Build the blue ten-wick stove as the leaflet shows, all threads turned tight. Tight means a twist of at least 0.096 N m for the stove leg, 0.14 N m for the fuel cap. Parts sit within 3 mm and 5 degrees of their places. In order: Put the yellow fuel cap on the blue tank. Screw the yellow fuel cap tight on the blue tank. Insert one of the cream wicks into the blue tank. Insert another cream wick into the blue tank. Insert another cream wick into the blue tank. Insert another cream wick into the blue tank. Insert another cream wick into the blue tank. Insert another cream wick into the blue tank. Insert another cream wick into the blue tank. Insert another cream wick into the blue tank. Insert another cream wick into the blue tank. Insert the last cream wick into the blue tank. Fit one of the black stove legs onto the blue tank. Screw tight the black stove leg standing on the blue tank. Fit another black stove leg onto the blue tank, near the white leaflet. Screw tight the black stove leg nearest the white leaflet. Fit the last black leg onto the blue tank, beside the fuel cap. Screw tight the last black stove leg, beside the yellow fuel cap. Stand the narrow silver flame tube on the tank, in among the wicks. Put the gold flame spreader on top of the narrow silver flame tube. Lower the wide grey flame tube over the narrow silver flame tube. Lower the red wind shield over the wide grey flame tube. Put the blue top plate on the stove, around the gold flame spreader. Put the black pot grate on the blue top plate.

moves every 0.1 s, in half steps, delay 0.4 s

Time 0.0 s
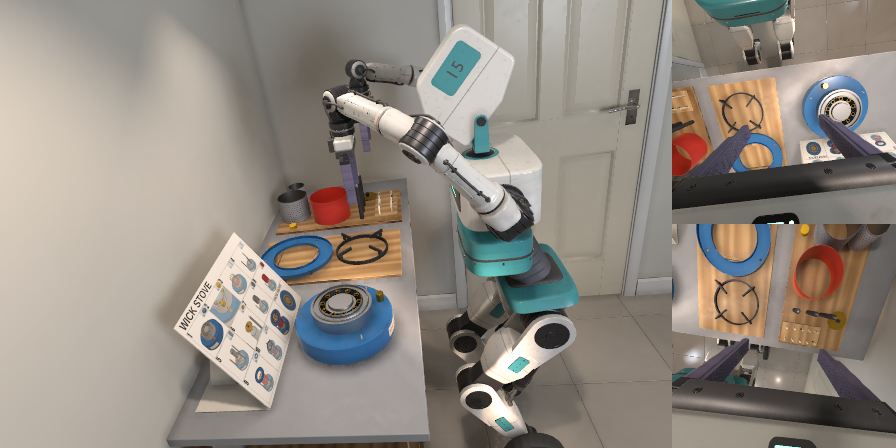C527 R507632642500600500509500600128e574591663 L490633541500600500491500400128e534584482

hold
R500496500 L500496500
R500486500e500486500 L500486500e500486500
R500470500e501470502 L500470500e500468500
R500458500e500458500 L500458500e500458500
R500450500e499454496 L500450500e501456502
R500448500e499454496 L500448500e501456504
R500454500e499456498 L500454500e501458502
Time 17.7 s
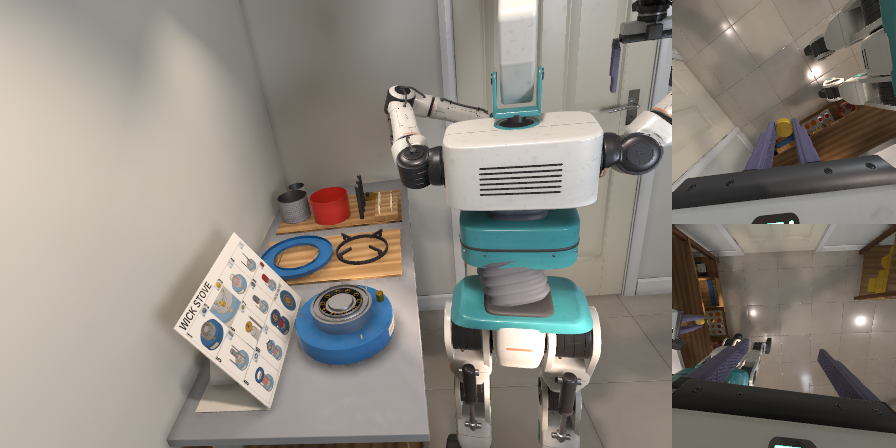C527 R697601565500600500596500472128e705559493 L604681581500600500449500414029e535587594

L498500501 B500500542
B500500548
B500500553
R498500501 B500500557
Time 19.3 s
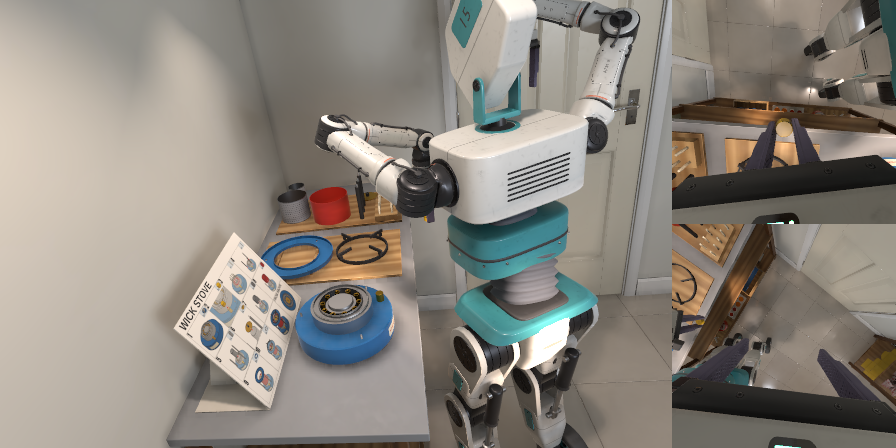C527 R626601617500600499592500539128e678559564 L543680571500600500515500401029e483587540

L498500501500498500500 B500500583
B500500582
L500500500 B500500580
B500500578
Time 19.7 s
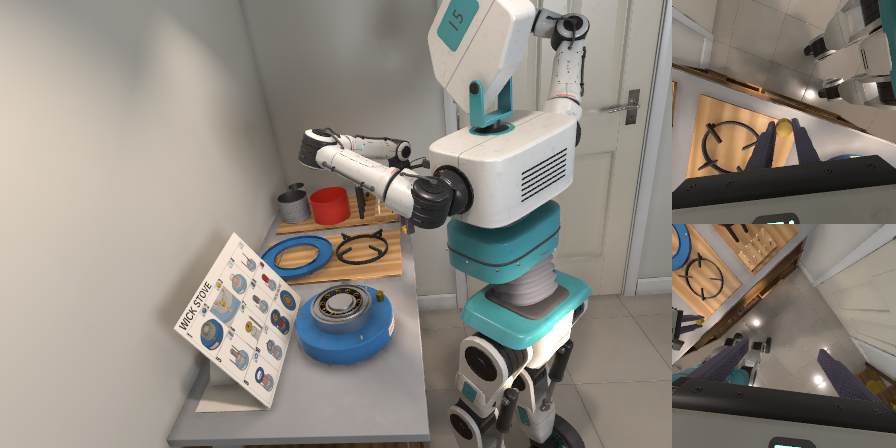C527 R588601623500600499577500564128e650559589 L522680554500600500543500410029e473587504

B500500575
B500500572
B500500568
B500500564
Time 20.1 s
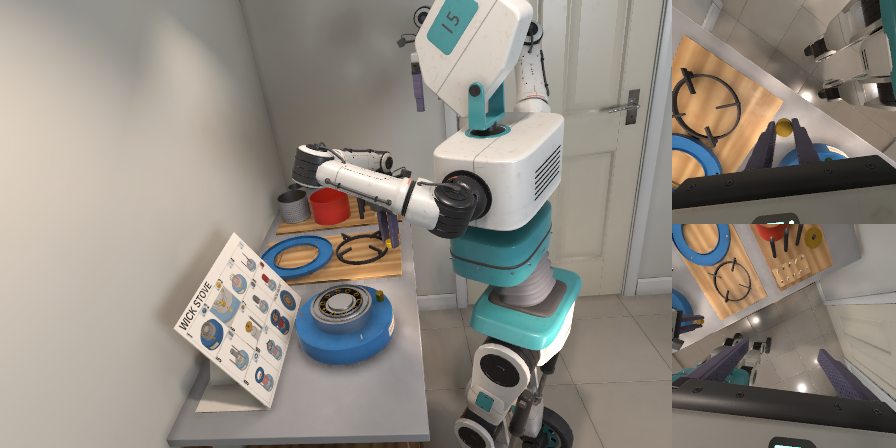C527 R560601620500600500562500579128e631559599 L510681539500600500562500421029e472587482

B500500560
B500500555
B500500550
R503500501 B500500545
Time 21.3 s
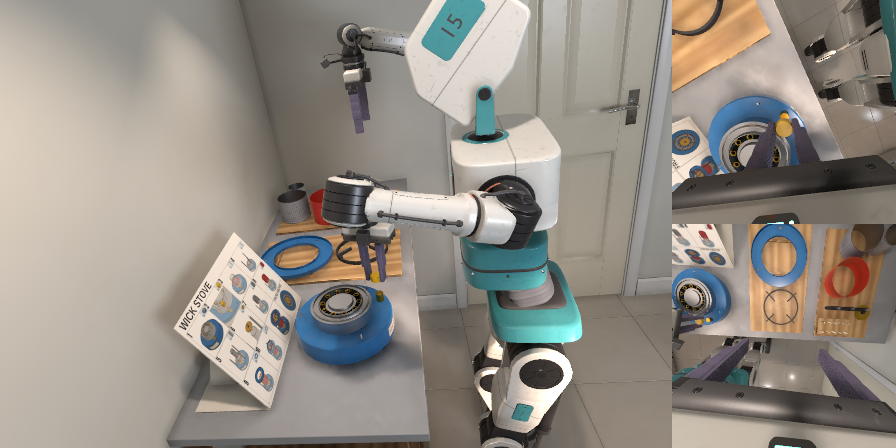C527 R503601592500600500518500598128e572559607 L496680497500600500591500459029e491587427

hold
hold
L503516507
L504534516
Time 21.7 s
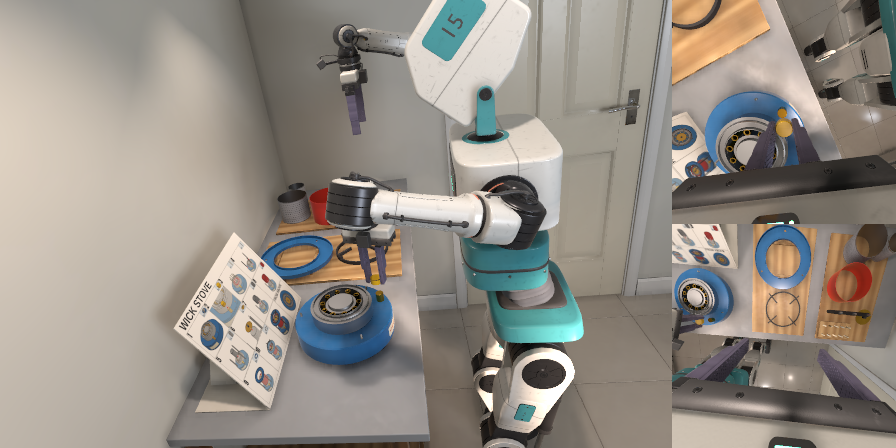C527 R502601591500600500517500599128e570559607 L496680496500600500591500460029e492587425

L504540516
L502534510500498500500
L501520504
hold
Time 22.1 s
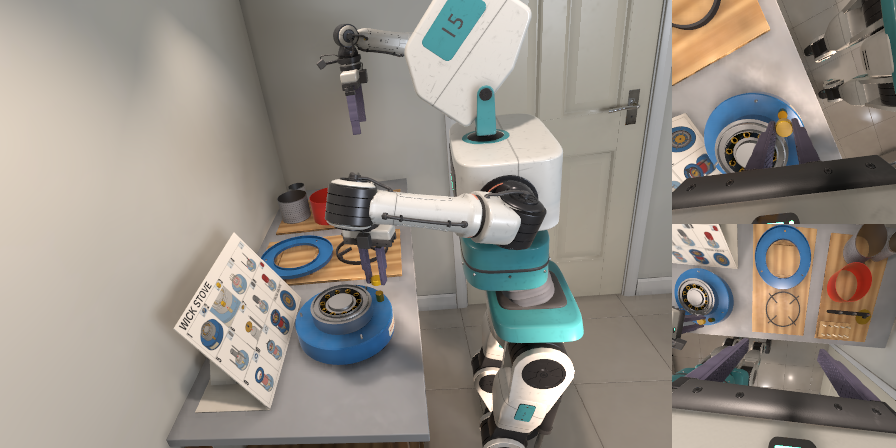C527 R502601591500600500517500599128e571559607 L497683497500600500591500460029e492588427

L500500500
hold
hold
hold
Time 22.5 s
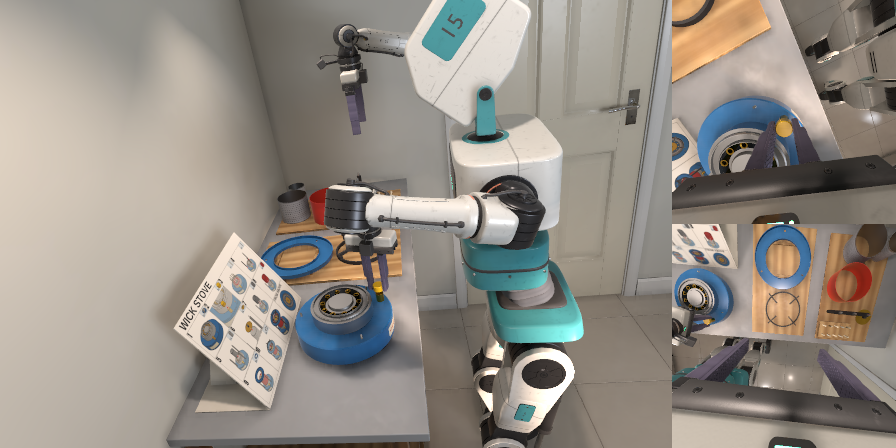C527 R502601591500600500517500599128e571559607 L497689499500600500592500460029e490592430

hold
L500508500
L500518500
L500520500
L500518500
L500512500
hold
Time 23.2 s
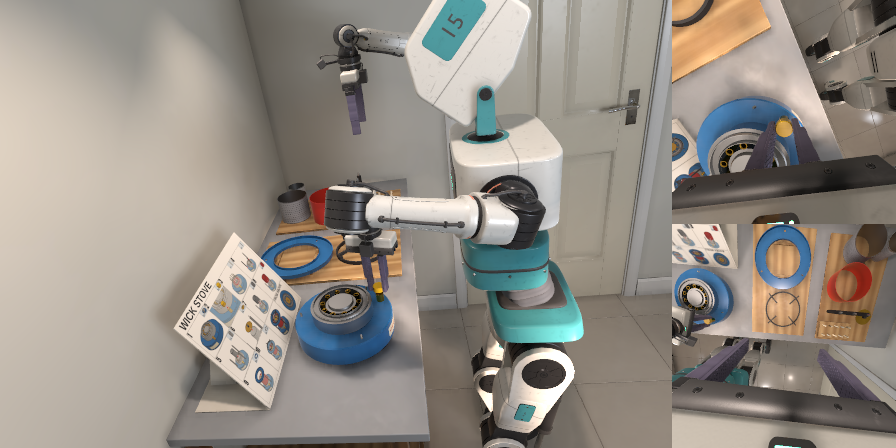C527 R502601591500600500517500599128e571559607 L497690499500600500592500460029e490592430

L501502502
hold
hold
L501502502502532499500
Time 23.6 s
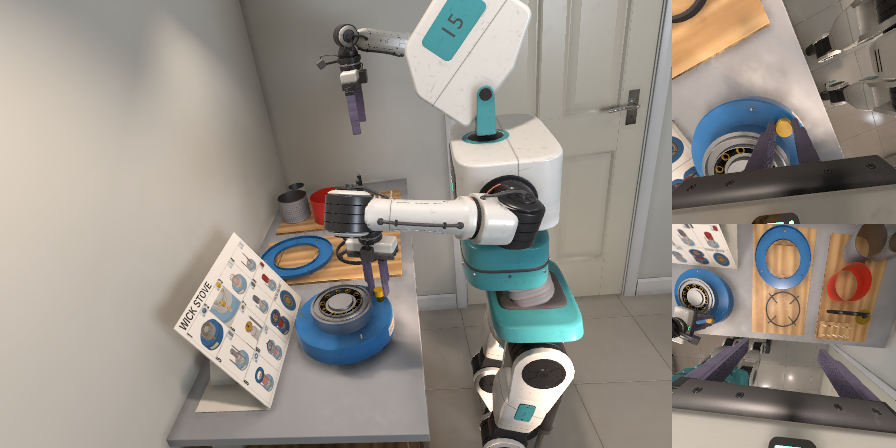C527 R502601591500600500517500599128e571559607 L497693499500600500592500460029e490595431

L501502502502568499500e499504498
L500502500500592500500
L502502499500606500500
L502502499502612499500e499510496
L502504499502612499500
L502504499500612500500
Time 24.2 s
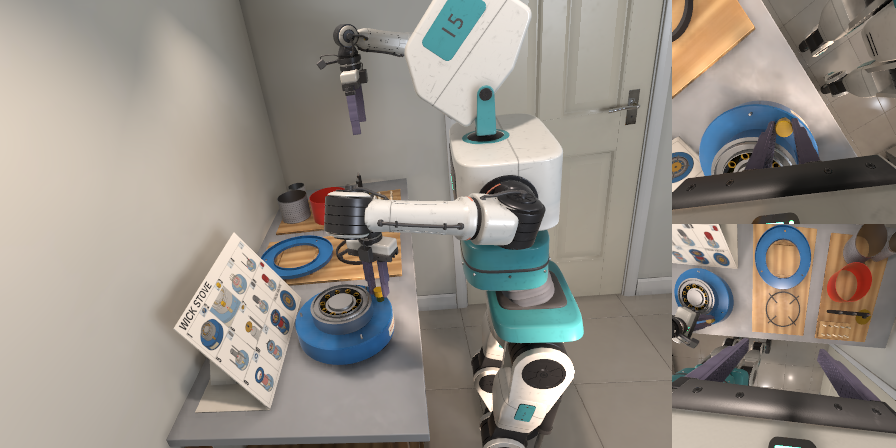C527 R502601591500600500517500599128e571559607 L497693499500600500580500440029e490595431

L499504498500614500500e498510494
L499504498502614499500
L499504498502612499500
L499504498502612499500e499508498
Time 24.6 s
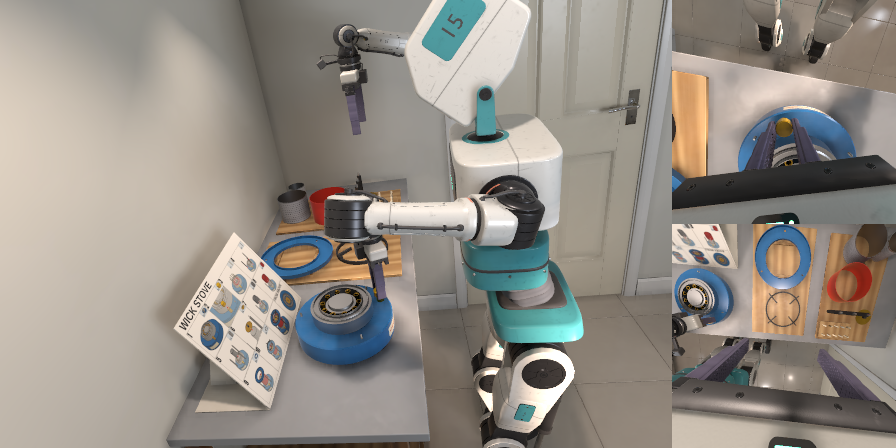C527 R502601591500600500517500599128e571559607 L497693499500600500511500401029e489597430

L499504498502612499500
L499504498502612499500
L497504499502614499500e499508498
L497504499500614500500
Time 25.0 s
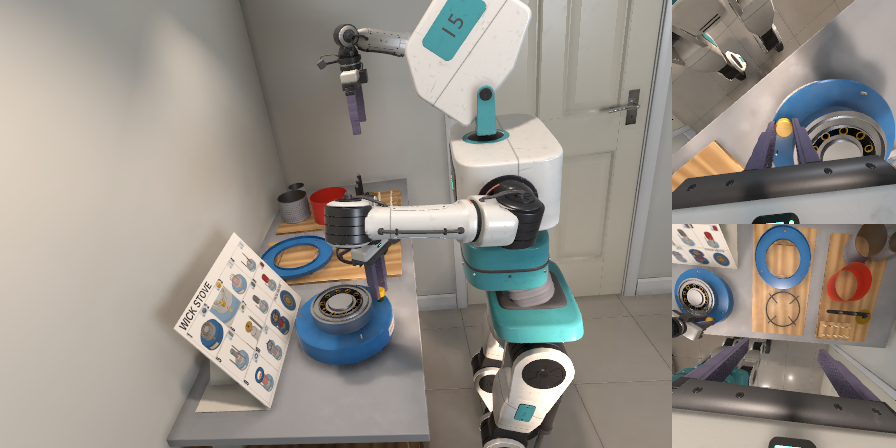C527 R502601591500600500517500599128e571559607 L497693499500600500433500425029e489599429

L497504499500612500500
L497502499500612500500e499506498
L497504499500612500500
L498504501502612499500
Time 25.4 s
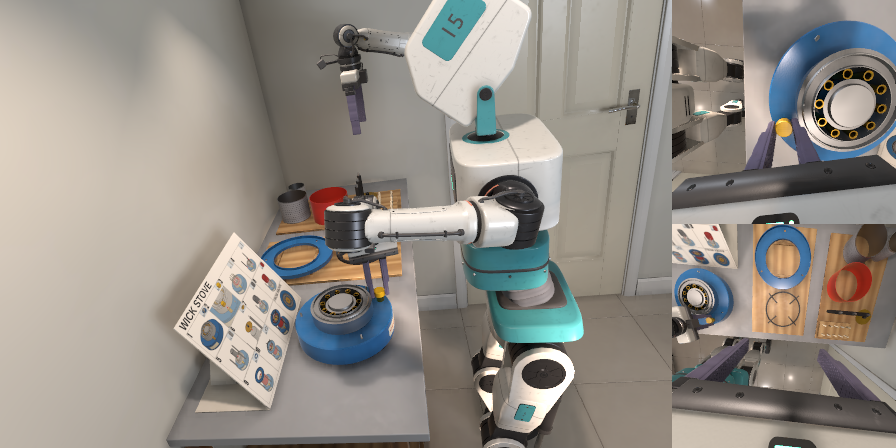C527 R502601591500600500517500599128e571559607 L497693499500600500400500500029e489600428

L498504501502612499500e500502500
L498504501503612501500
L498504501501606502510
L498502501500582500508
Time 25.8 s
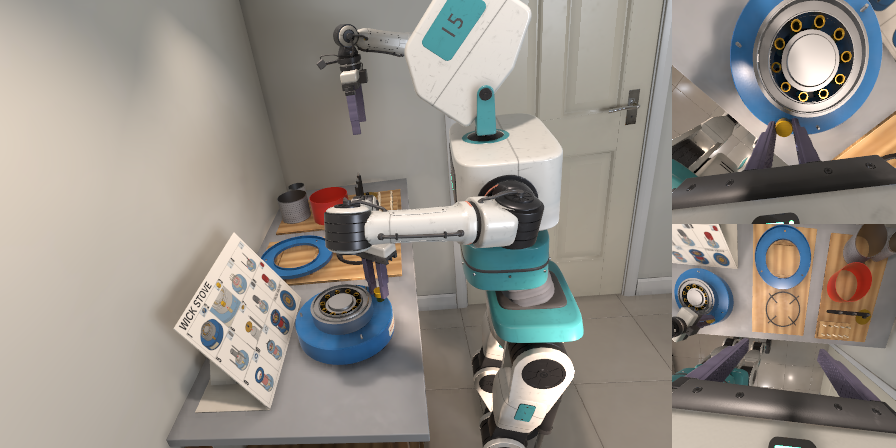C527 R502601591500600500517500599128e571559607 L497693499500600500442500581029e488602428

L498502501502552499500
L498502501503524501500
hold
L500500500500500500500
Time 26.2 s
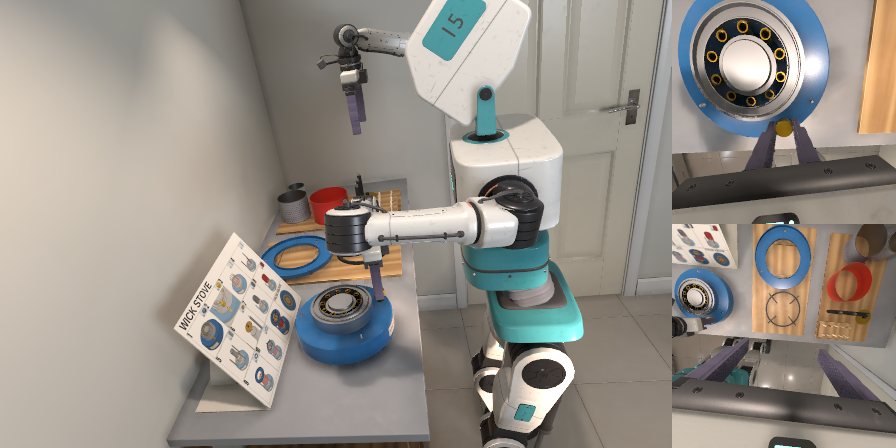C527 R502601591500600500517500599128e571559607 L497693499500600499510500599029e488602428

hold
hold
hold
L502480499500490500500
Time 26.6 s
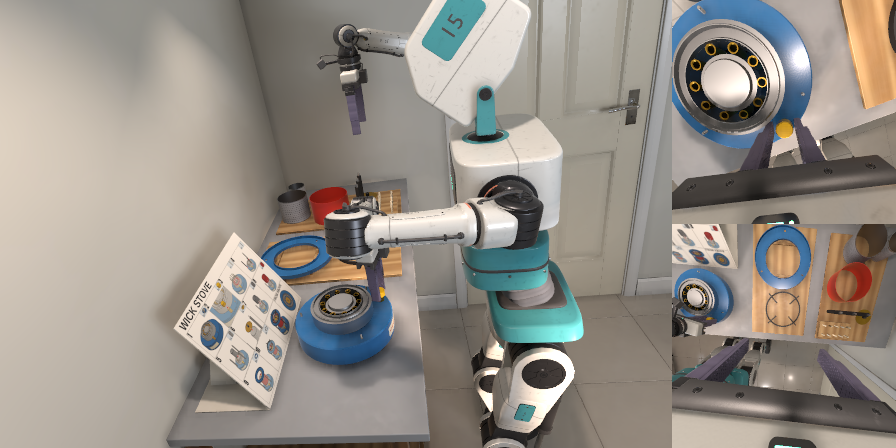C527 R502601591500600500517500599128e571559607 L496694499500600500534500594038e488603428

L502462499500478500500
L502472499500468500500e504476499
L502492499500456500500
L500500500500432500500
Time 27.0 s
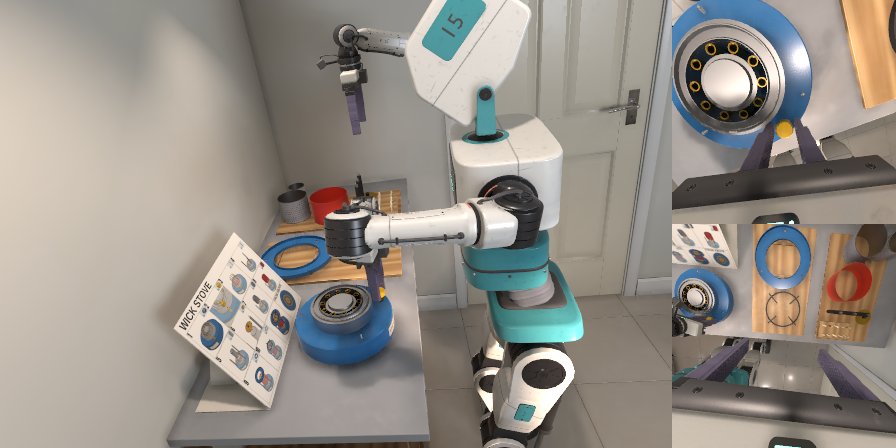C527 R502601591500600500517500599128e571559607 L497694499500600500533500594038e488603428

L500500500499412498500
L500500500499402498500e501492504
L500500500500400500500
L500500500498400501500
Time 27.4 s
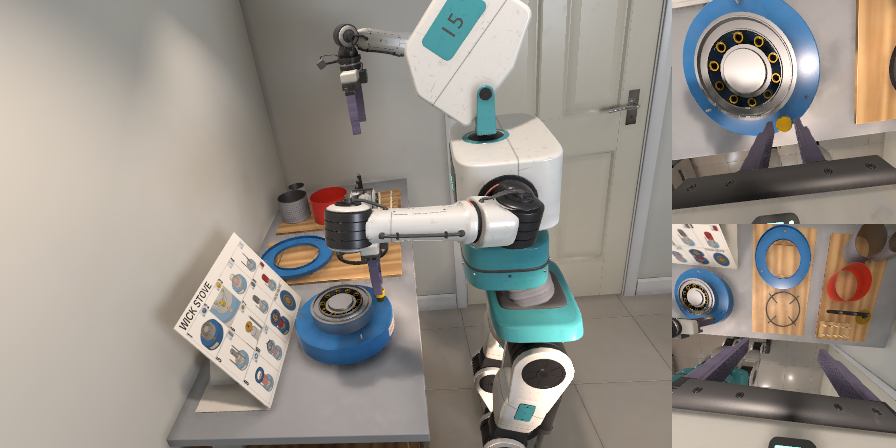C527 R502601591500600500517500599128e571559607 L497689499500600501504499600038e489599427

L500500500499400498500e502490506
L500500500499400498500
L500500500500400500500
L500500500500400500500e502492506
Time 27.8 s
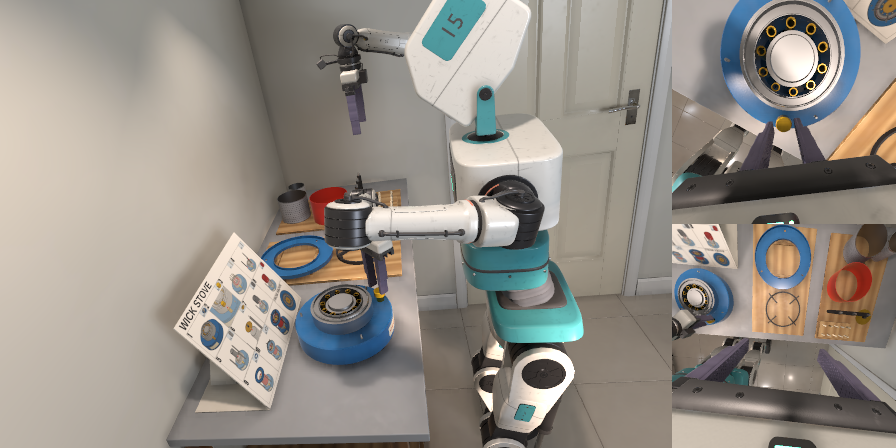C527 R502601591500600500517500599128e571559607 L497689499500600500436500577038e489598427

L500500500500400500500
L500500500499400498500e503488507
L502500499499400498500
L500500500500400500500
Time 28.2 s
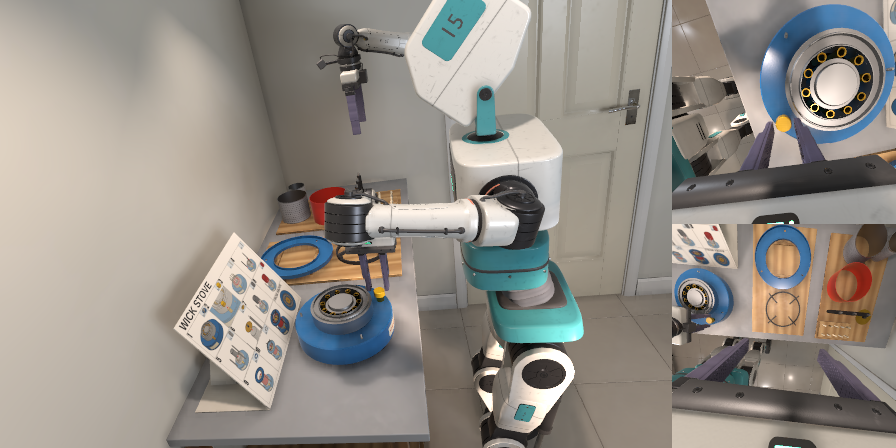C527 R502601591500600500517500599128e571559607 L497689499500600500401500512038e489597428

L500500500500400500500e503490507
L500500500500400500500
L500500500499400498500e504486505
L500500500499400498500
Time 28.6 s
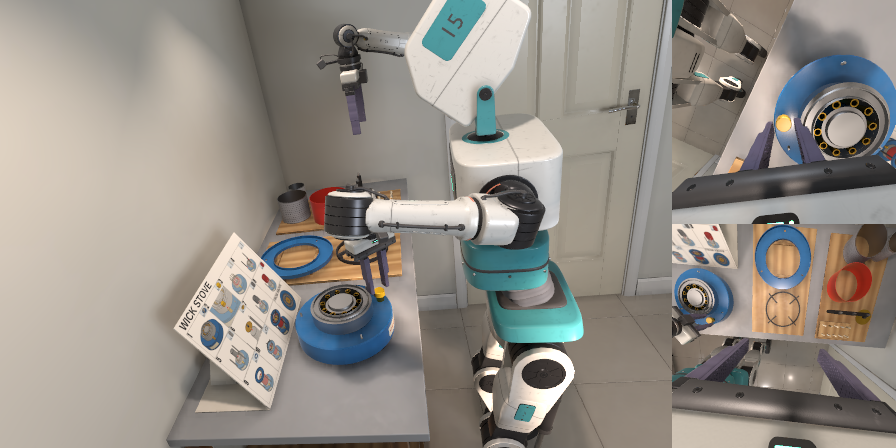C527 R502601591500600500517500599128e571559607 L497689499500600500419500441038e490594429

L498498501500400500500
L500500500500400500500e505484507
L502500499500400500500
L500500500500400500500
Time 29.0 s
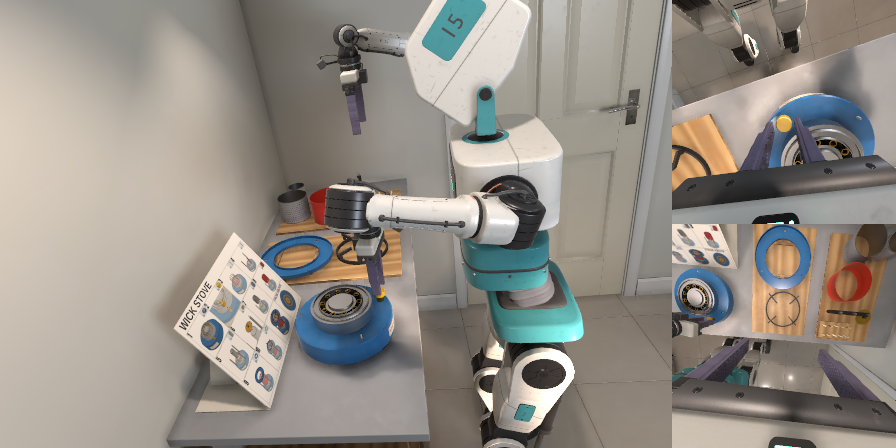C527 R502601591500600500517500599128e571559607 L497689499500600500482500402038e490592430

L500504500499406498500e505484507
L500518500499432498500
L501532502500462500481
L500528500500484500500
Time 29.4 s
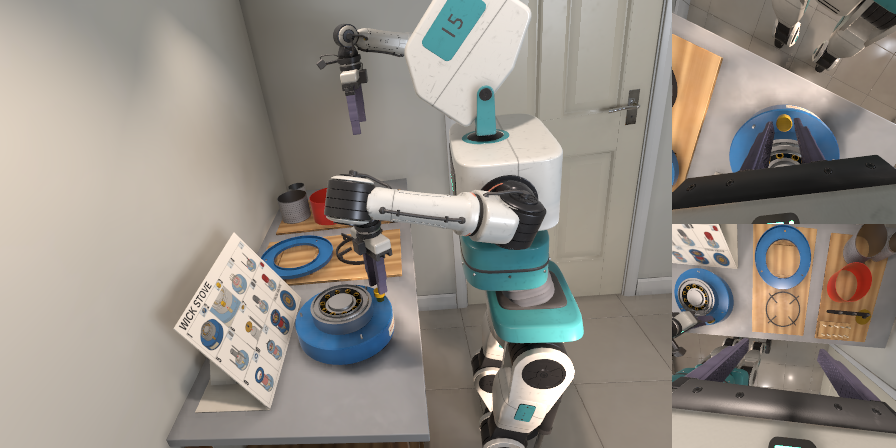C527 R502601591500600500517500599128e571559607 L497689499500600500562500421038e492588432

hold
L500502500
hold
hold
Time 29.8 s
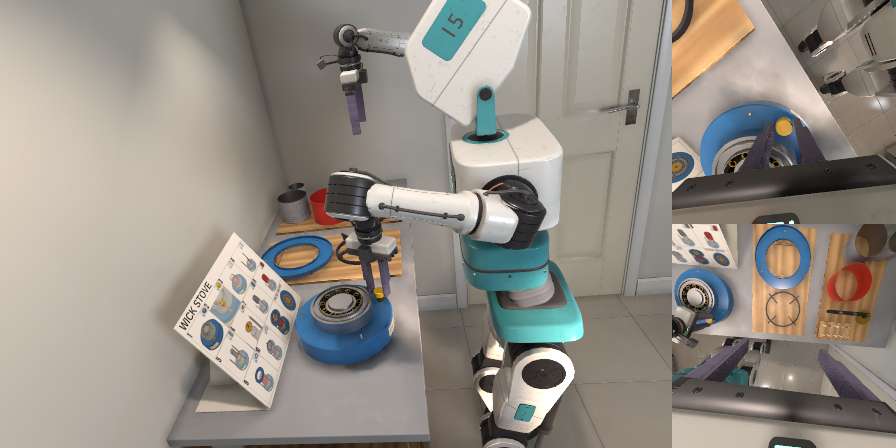C527 R502601591500600500517500599128e571559607 L497693499501600500585499447038e491588434

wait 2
L500500500501532502500
L500500500501566502500
L500502500501588502500
L500502500502602499500e497510493
L500502500502608499500
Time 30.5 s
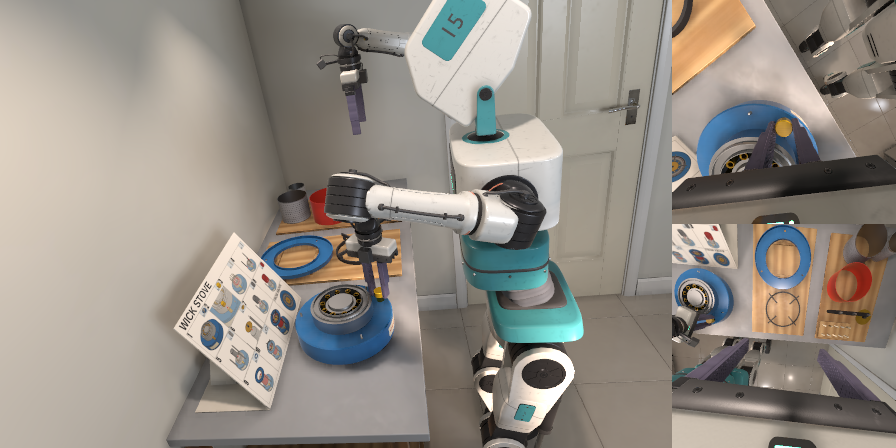C527 R502601591500600500517500599128e571559607 L497694499501600500583499445030e491589434

L500502500501608502500
L500502500501608502500
L500502500502608499500e497510493
L500502500502608499500
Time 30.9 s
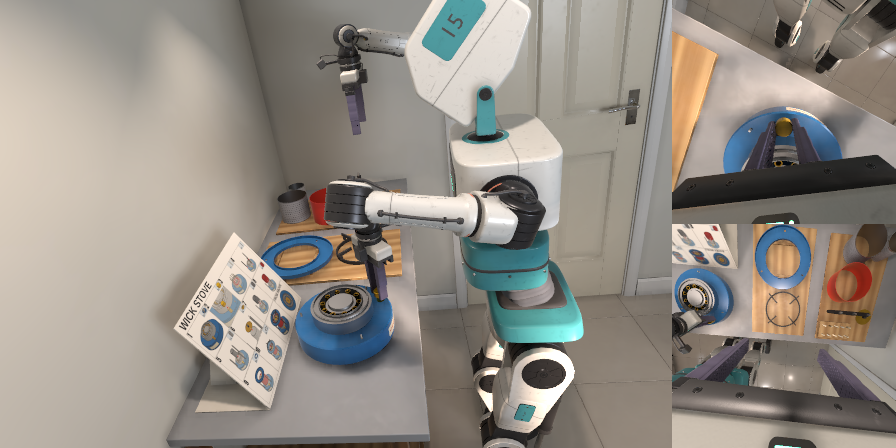C527 R502601591500600500517500599128e571559607 L497694499501600500539500408030e490591433

L500502500502608499500
L500502500502608499500e498510494
L500502500502608499500
L500502500502608499500
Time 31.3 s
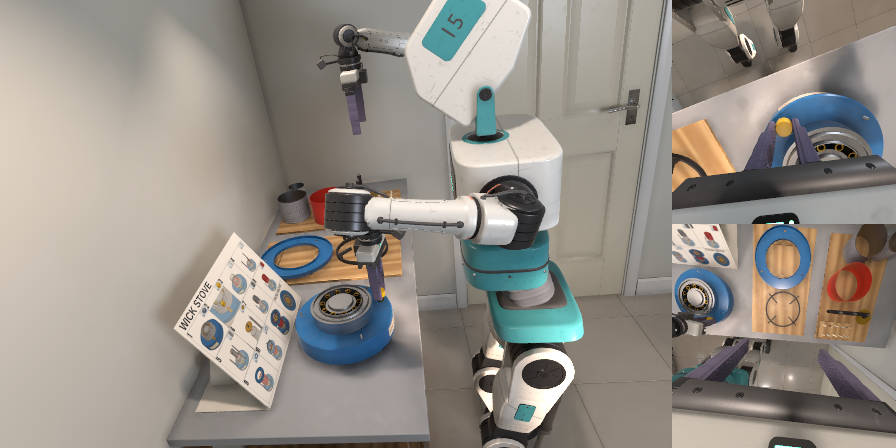C527 R502601591500600500517500599128e571559607 L497694499500600500460500409030e490594432

L500502500502608499500e499508496
L500502500502608499500
L500502500502608499500
L500502500502608499500e499510496
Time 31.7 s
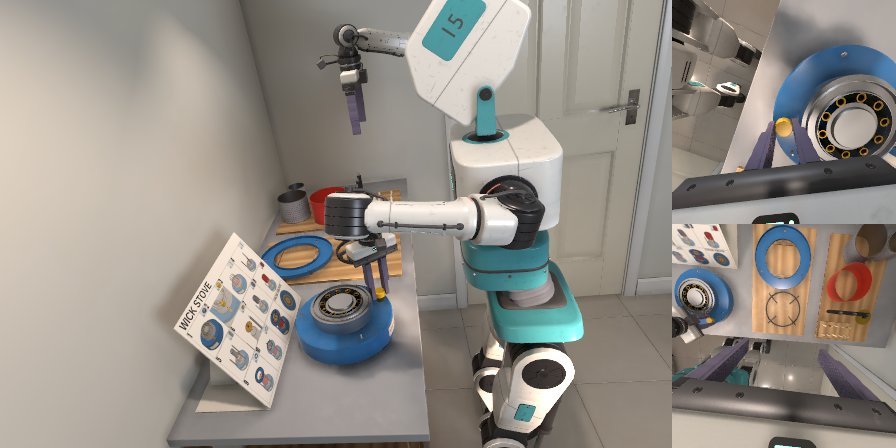C527 R502601591500600500517500599128e571559607 L497694499500600500403500476030e489597430

L500502500500608500500
L500502500500608500500
L498502501502608499500e499506498
L498502501502610499500
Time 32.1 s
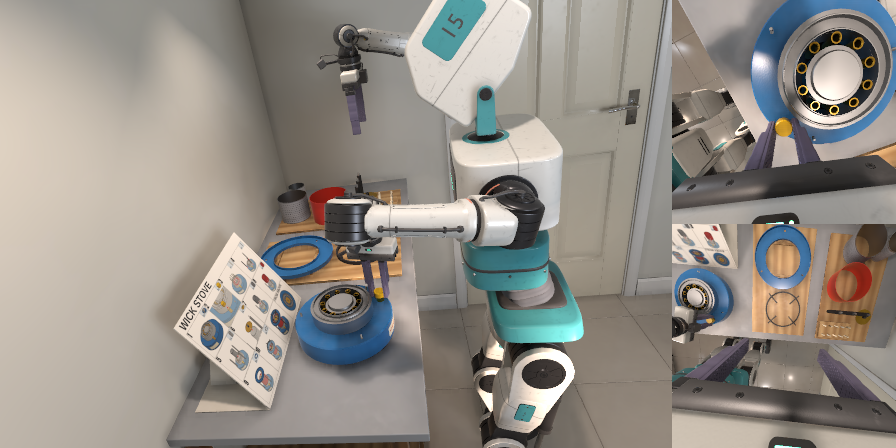C527 R502601591500600500517500599128e571559607 L497694499500600500411500545030e489599430

L498502501501604502510
L498502501501578502507
L498500501502550499500e500498496
L498500501502524499500
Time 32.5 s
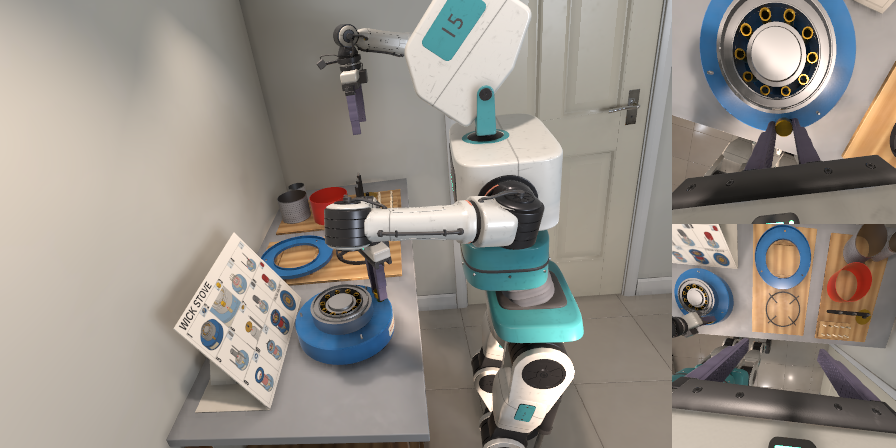C527 R502601591500600500517500599128e571559607 L497694499501600500472500596030e489600429

L500500500
hold
L500500500500500500500
L500500500
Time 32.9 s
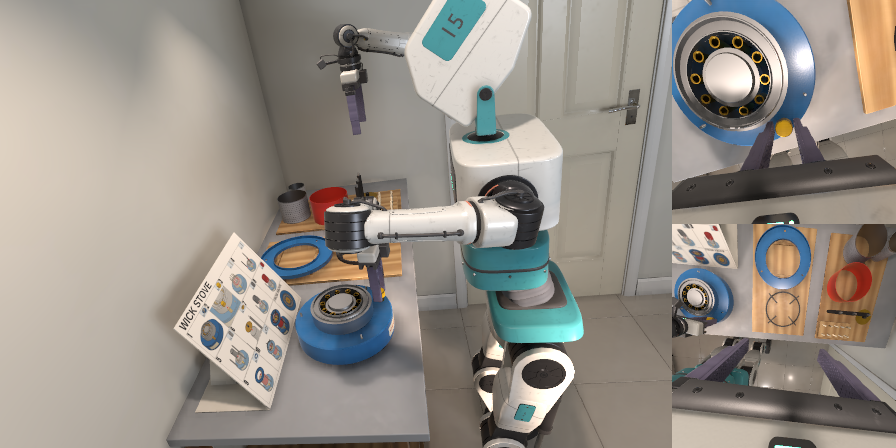C527 R502601591500600500517500599128e571559607 L497694499501600500531500595037e488601429

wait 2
L500478500500490500500
L500460500500478500500
L500468500500468500500
L500490500500456500500
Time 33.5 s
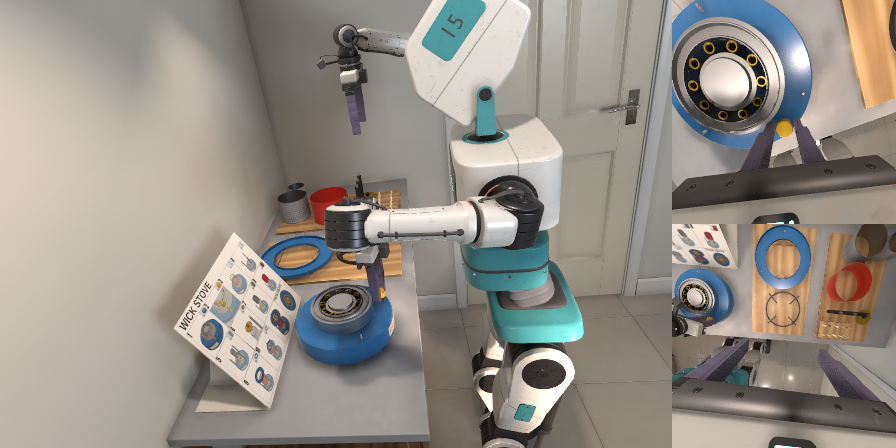C527 R502601591500600500517500599128e571559607 L497694499500600500534500594037e489601429

L500500500500432500500e502490506
L500500500500410500500
L500500500499402498500
L500500500499400498500e502490506
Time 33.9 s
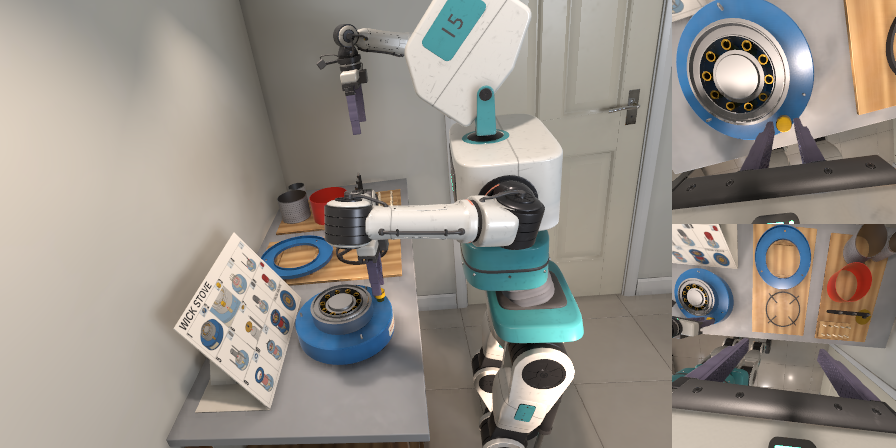C527 R502601591500600500517500599128e571559607 L497689499500600500516500599037e489598428

L500500500498400501500
L500500500498400501500
L500500500500400500500e503488503
L500500500500400500500
